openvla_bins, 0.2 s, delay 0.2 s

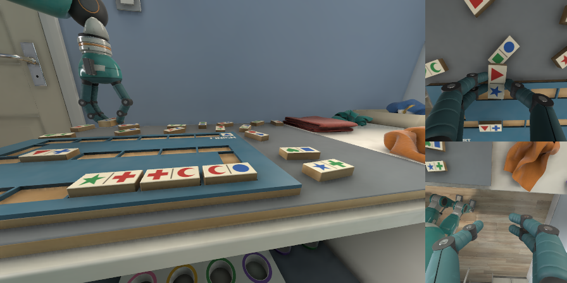R 411 -120 82, 0 96 29, 96 -8 26, 44, tips 0 -31 146, 12 30 146, -12 30 147. L -271 -63 378, -1 95 31, 100 -2 7, 25, tips 0 22 145, 12 -20 147, -12 -20 147. Base. Head 6 17. Camera 126, 0 -96 -30

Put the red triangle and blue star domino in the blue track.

128 128 128 128 128 128 89 128 128 128 128 128 128 128 128 128 117 136 102 128 186 146 20 128 128 128 128 128 128 128 128 128 128 128 128 128 128
